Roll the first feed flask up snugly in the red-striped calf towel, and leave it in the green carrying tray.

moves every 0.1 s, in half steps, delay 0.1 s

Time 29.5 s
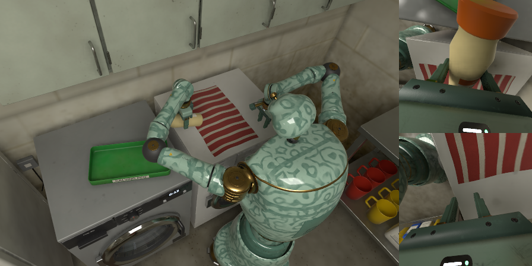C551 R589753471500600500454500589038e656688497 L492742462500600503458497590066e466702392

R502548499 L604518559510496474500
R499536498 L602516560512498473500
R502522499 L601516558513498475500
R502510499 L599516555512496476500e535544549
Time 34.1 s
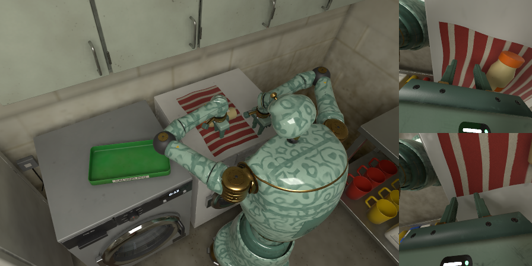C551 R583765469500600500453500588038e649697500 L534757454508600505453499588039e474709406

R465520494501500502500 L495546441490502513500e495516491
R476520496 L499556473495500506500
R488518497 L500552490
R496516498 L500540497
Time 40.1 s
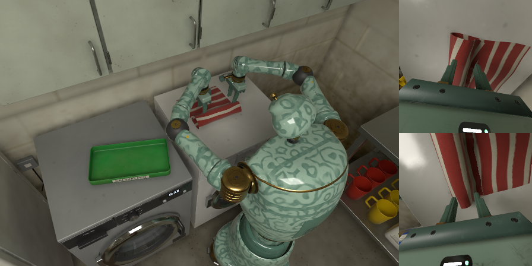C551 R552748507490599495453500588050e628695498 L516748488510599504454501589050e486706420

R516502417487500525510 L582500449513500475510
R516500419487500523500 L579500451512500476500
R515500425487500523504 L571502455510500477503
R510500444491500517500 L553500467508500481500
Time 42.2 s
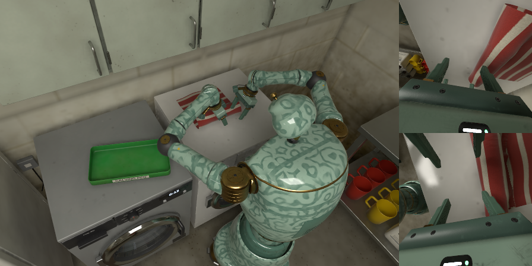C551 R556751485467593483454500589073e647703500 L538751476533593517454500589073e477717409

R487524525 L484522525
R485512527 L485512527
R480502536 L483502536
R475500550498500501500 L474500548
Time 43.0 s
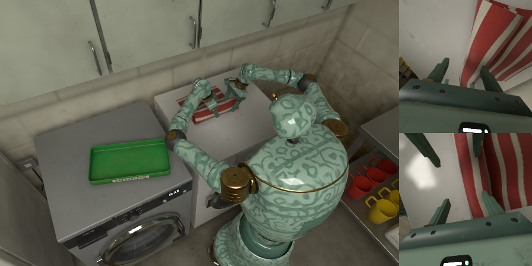C551 R546754503466592482453500589073e638708500 L529754494533593518454499589073e484718416

R473528554 L471528553
R474534551 L474532551
R481534538 L479534539
R487526525502500499488 L487528525500498500488
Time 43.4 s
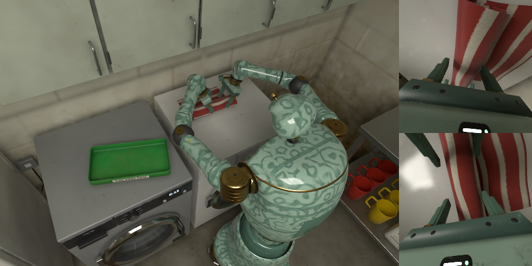C551 R540760514466592482453500589073e629711499 L523760505533593517455500589073e491719423

R495520509502500499500 L495520509
R498518501 L498516501
R500518500 L500518500
R502520499499500498492 L502518499
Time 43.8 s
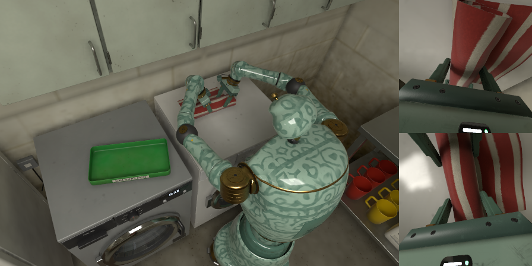C551 R539762516466592483453499588067e625713498 L522762507533592518454499589067e495720425

R504520495 L504518495498500501491
R506520488e512500503 L506518488
R512520476 L512520476
R519520465 L519520465
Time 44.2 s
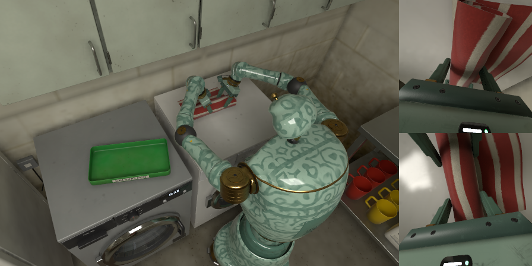C551 R540762515465592483453498588067e626712499 L522762506533592519454498589067e494721424

R524520453 L524518453494500499500
R530520444 L531518443
R536520432 L536520432
R540520424 L541520425
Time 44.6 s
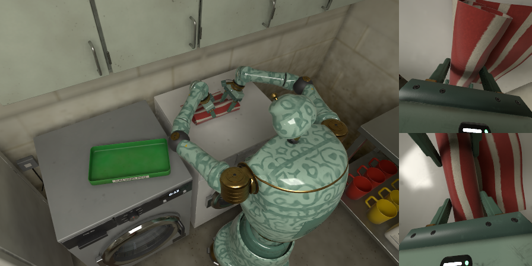C551 R545762506465592483453498588067e634712500 L527762496533593520454498589067e487723418

R541520420 L544520420
R542522417 L545520417
R542522417 L545520417
R543522416 L545520417
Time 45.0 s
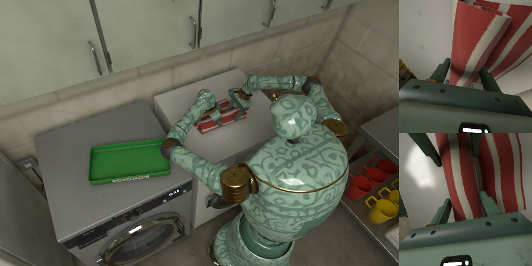C551 R553762490465592484453498588067e644711500 L535762481533592520453497588067e480725410

R542522417 L547520418
R543522418 L546520419
R540522421 L544520423
R536522426496502495500 L540520428
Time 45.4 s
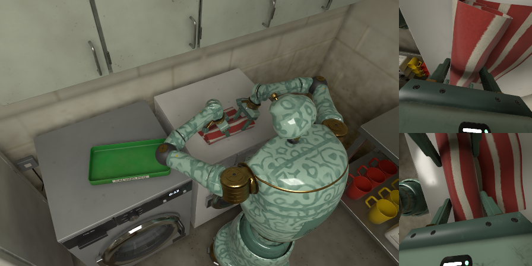C551 R562762474465592484453498588067e651711500 L543762465533592520453497588067e475725404

R529522442 L533520444
R519520462 L522518463
R508512481 L514512482
R501506494 L506504495
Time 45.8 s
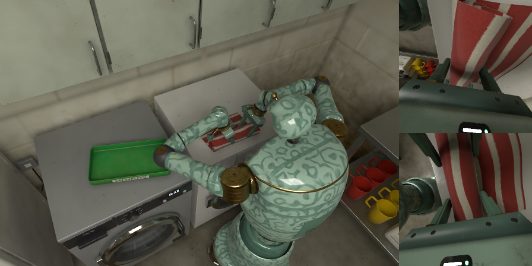C551 R566762466465592484453498588067e654710500 L548762456533592520454497589067e473725401

R493502511 L497500510
R486502521 L492500522e508506507
R484510528 L488508527
R486516524501500502510 L490514526500500500510
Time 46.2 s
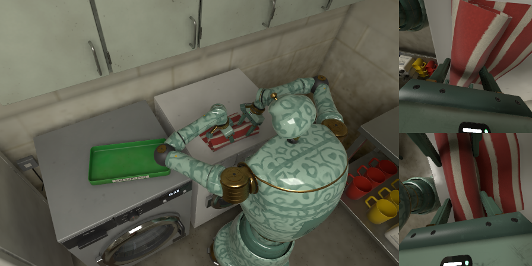C551 R565762468467593482453501588067e652710500 L547762458533593517454500589067e474724402

R489518516501502502507 L494516518500500500507
hold
R500500500
R502496499
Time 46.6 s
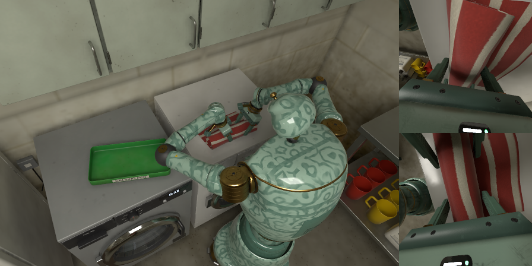C551 R563765471467593482454500589074e652711500 L545764462533593517454500589074e475726403

R498494504 L498496504
R493490513 L493490513
R485478527 L485476527
R479468542 L479466542
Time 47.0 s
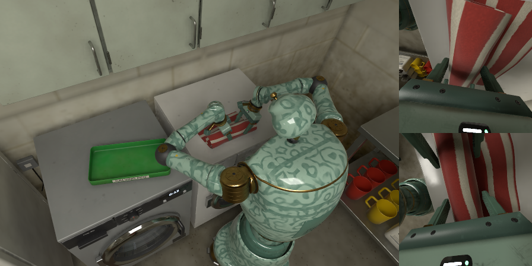C551 R562763473467593483454500589074e651711500 L544763463533593517454500589074e475725403

R474466551 L472466552
R472472555 L472472555
R471480558 L470480556
R470486559 L467488559503500500500
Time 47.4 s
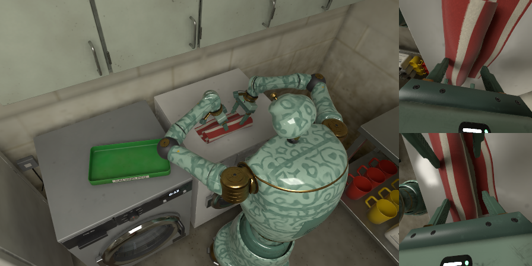C551 R557756483467593482454500589074e648707500 L539756474533593516454501589074e477721408

R469494562e470494501 L467496561
R468502560 L467502561
R469508562 L467508561
R469514562 L467514561
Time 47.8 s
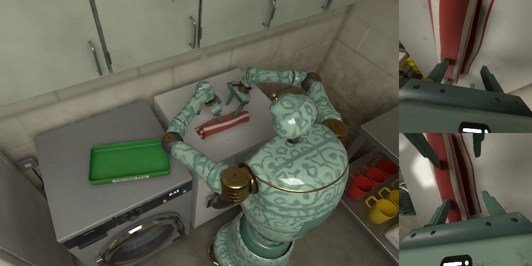C551 R550754496467593482454501589074e642706501 L532754487534593517454501589074e481719413

R469522562 L468522560
R472526555 L472524555
R485512532 L483510533
R498492507 L496492508
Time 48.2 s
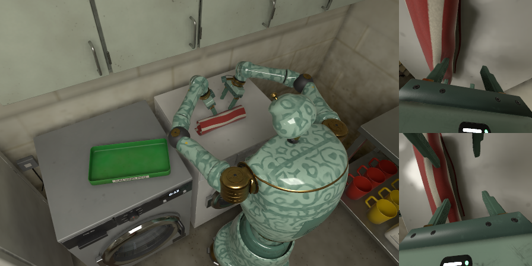C551 R544756508467593481454501589074e633708500 L526756498534593516454502589074e487718420

R507470487 L506470485
R514460472501500502496 L514460472501500502497
R525472450 L526470452
R536488432500500500497 L537488433500500500496
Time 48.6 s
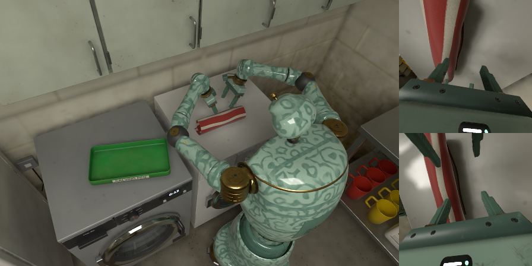C551 R546750504466593482454500589070e635706500 L528750495533593517454500589071e486716419

R541496420 L543498418
R543498416500498500497 L545500414
R543500418e540488499 L545500417
R539500427 L539500427499500498497
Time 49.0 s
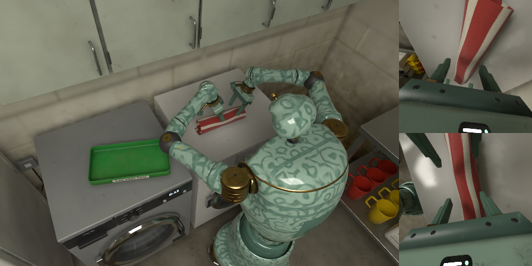C551 R554750488466593483453499589064e645704500 L536749478533593518454499589067e479716411

R528500445499500498500 L528500445
R517500464 L519500465
R509502483 L511500484
L504500495
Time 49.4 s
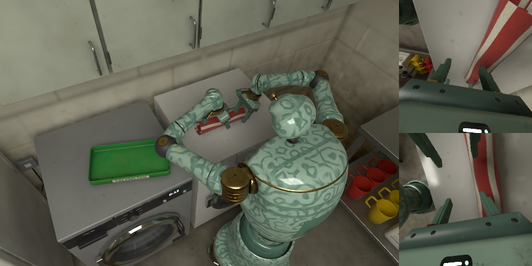C551 R559749478466593483454500589064e650702500 L542750468533593518453499588064e475716407

hold
hold
R495510509 L495512509
R489522519 L490524520
R487526523 L488526524
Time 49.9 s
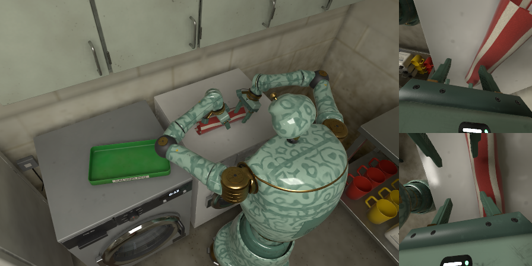C551 R559750479467593483454500589064e649702500 L541750469533593518454500589064e475717407

R487520523 L489520521
R485510532 L483510531
R477506546 L474506545
R470508556 L470508556
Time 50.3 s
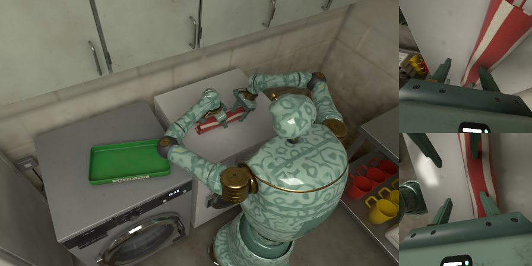C551 R556754484466593483453500589064e647705501 L539754474534593518454500589064e477719408

R470510556 L469510557498500501500
R473516554 L469516555
R472520552 L471522553
R474526551 L472528549
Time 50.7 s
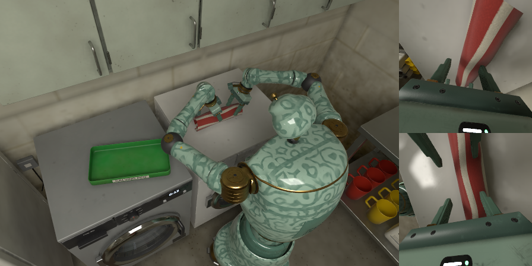C551 R550755496466593483453499588064e642707501 L532755486533593518454499589064e481719413

R477528546 L476530544
R485516527 L485518527
R495504509 L495506509
R498502501500500500497 L498502501501498502497
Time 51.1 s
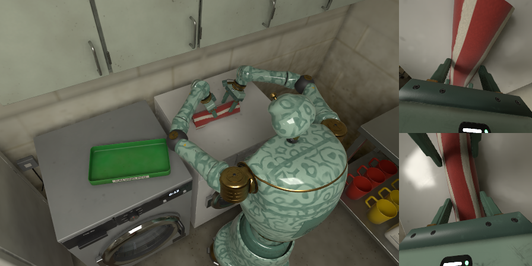C551 R546759505467593482453500588065e635710500 L528759495533593517454500589064e485721418

R500502500500500500496 L498502501501498502496
R500502500500500500510 L498502501500500500510
hold
R500502500500500500492 L502502499500500500490
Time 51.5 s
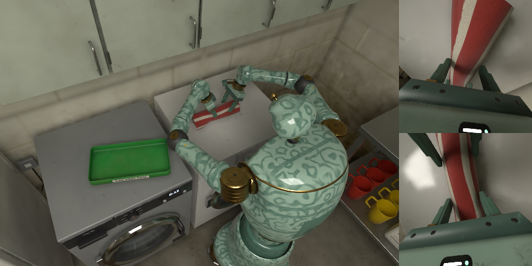C551 R546759505467593482453500588071e635710500 L527759495533593517454500589073e486721418

hold
L500498497
hold
hold
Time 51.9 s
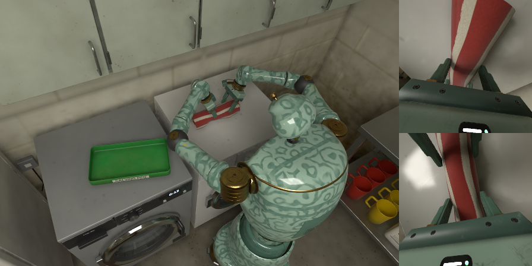C551 R545760505467593482453500588065e635710500 L528760495533593517454500589065e486721418

hold
L500496500500500500514
L503494500500500500531
L508494504
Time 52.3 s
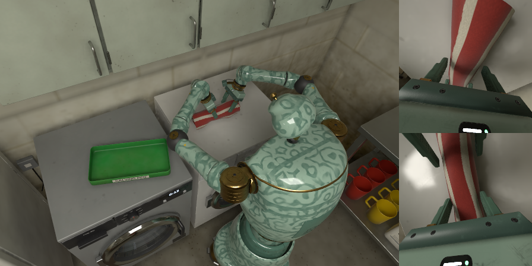C551 R545760505467593482453501588065e635710500 L527759495533593517454500589093e486721418

L515496506
L528500514
L539508518500500500494
L531524514
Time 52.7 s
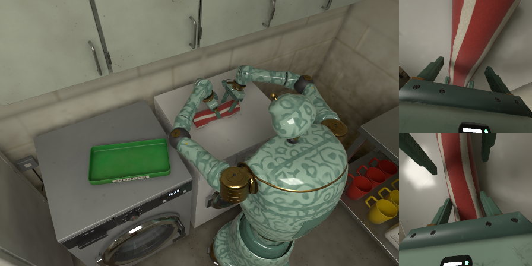C551 R545760505467593482453501588065e635710500 L532759498533593517454500589096e488720420

L515538506500500500494
L504536502
L502526499503500500494
L502512499
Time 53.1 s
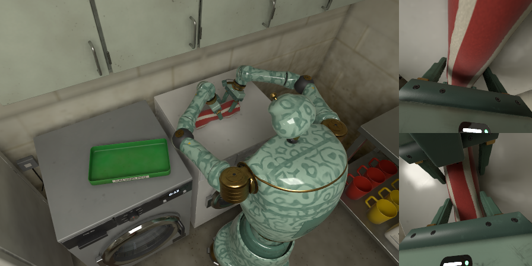C551 R545760505467593482453501588065e635710500 L535766499533593517454500589078e491724422

L499504498500500500494
hold
L502498499500500500494
R500496500500500500525 L502496499
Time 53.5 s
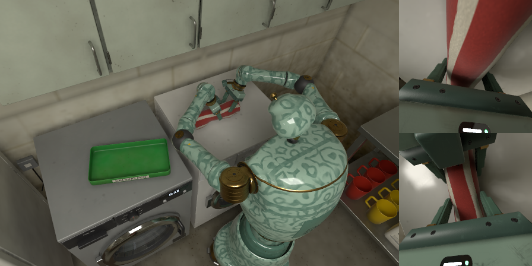C551 R545760505467593482453500588065e635710500 L535767499533593517454500589069e491725422

R500486500 L499488498500500500494
R503472500 L495474494
R508452504 L489450489500500500494
R519434508 L481434482
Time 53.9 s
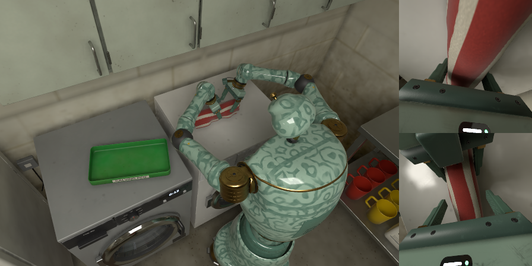C551 R546756505467593482453501588090e635709500 L534765499533593517454500589069e491724421

R537428512 L462428471
R555436513 L447434458
R578456513e572474498 L433444446
R596476509 L425454439500500500500
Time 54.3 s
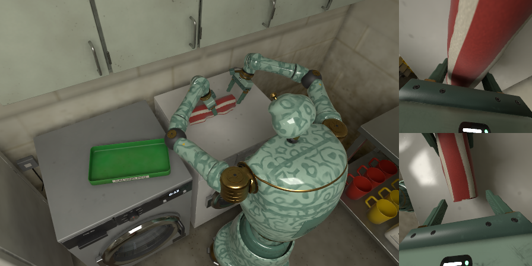C551 R555743508467593482453500588090e641702500 L525751492533593517454500589069e484717417

R606488506500500500500 L421460437
R609492507 L420466436500502500500
R605492507 L417472435500504500500
R593492506 L415478437498506501500
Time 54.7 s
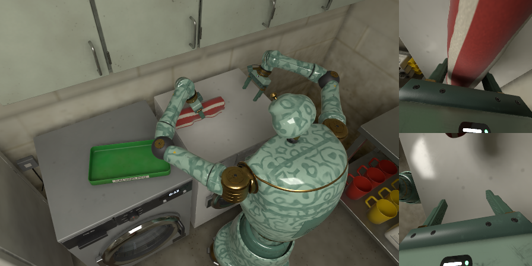C551 R577740510466592483454500589090e661701498 L508744479534593517454500589069e472714403

R571494503 L415486437498508501500
R547496502 L414492435501510502500
R523498500 L412498436501510502500
L412498436500510500500
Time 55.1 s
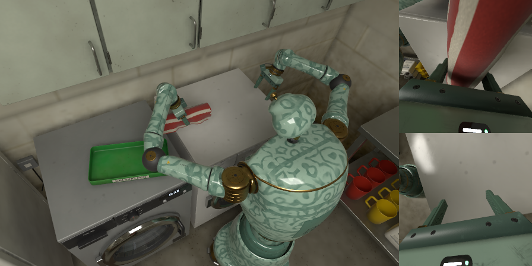C551 R590739512466592482454500589090e674701494 L489742466534593516460499592069e465712389

L412498436498510501500
L411498435498510501500
L411498435500510500500
L414498435501508502500
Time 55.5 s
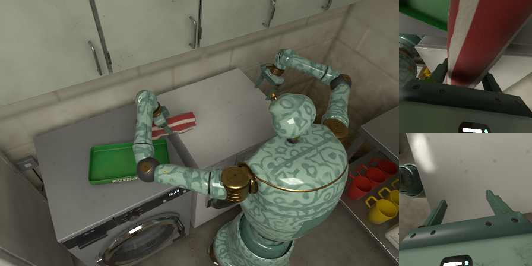C551 R590739512467593482453500588090e675701494 L470743452536593512467500594069e462712377

L414496438501508502500
L414496438500510503500
L412498436498510501500
L412498436498510501500
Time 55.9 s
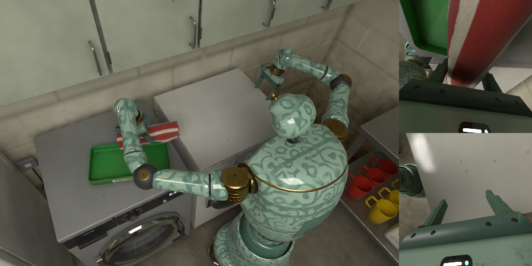C551 R590739512467593482453500588090e675701494 L452743439536593510474500596069e461711370

L417498438501510502500
L423498443501510502500
L441496457
L465496474500504503500
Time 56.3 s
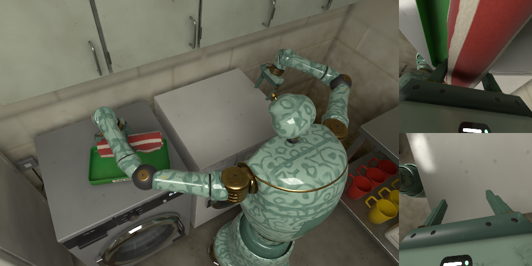C551 R590739511467593482453500588090e675701494 L434744427537592508480500598069e460709368

L486496488
hold
hold
hold
hold
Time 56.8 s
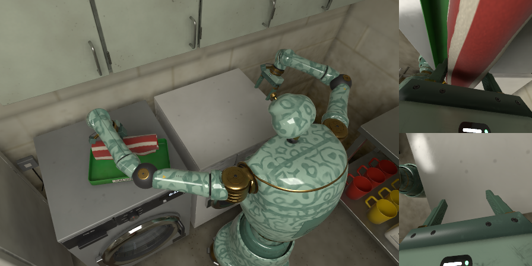C551 R590739512467593482453500588090e675701494 L431744425536593507482500598069e460708369

hold
L502494499
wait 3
L500502500
L497514500
L496530501500502500500
L493544501
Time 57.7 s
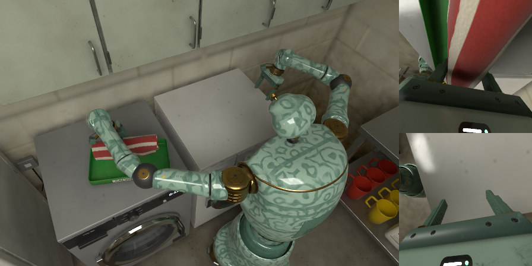C551 R590739512467593482453500588090e674701494 L431745425536593507482500598069e460709370

L494548495500502500500
L496546488500502500500
L501542482
L504538476
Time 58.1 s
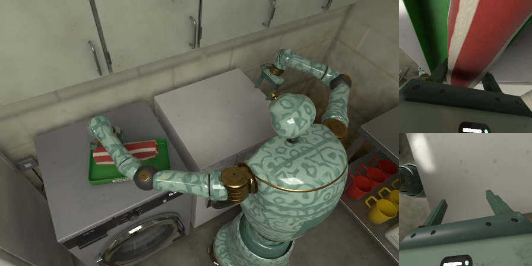C551 R590739512467593482453500588090e674701494 L430756424537593506483500599069e461714370

L503532475
L504526479
L503518485
L504510492
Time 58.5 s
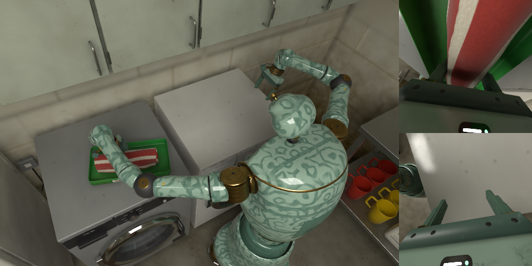C551 R590739511467593482453500588090e675701494 L430764420537593506483500599069e461718364

hold
L500496497
hold
hold
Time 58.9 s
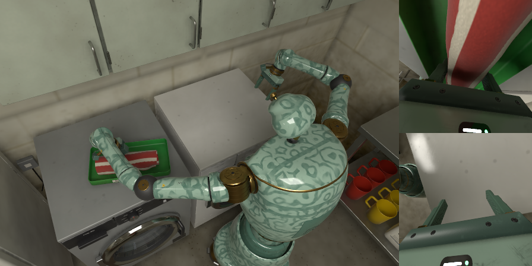C551 R590739512467593482453500588090e675701494 L431766419537593506483500599069e461719363

hold
L500498500
L500502500
L502502499
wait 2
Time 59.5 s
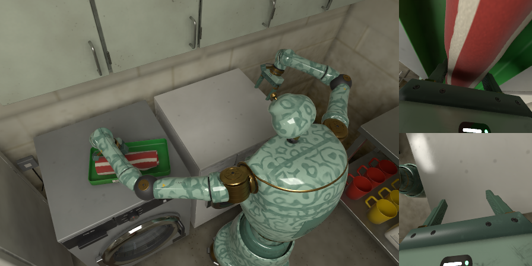C551 R590739511467593482453500588090e674701494 L430766419537593506483500599069e461720363

L502500499500500500520
L502498499
L502494499
L502486499
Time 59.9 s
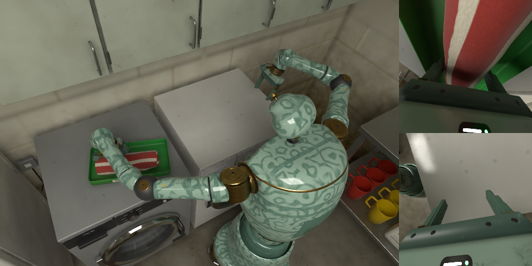C551 R590739511467593482453500588090e674701494 L431767419537593507483500599089e461720363

L500464500500500503500
L500438497499500506503
L501416494497500510500
L501408489497500512513
